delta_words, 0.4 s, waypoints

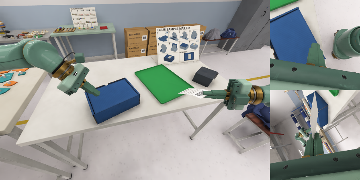R 294 308 294, -94 24 25, 16 94 -29, 0. L -160 305 298, 58 81 3, -13 13 -98, 0. Base. Head 7 44. Camera 1288, 0 69 72, 100 0 0

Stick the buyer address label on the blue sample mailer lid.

R right 1 down 1 ccw 1 close 1 L right 1 tipaway 0 open 1 B478555479
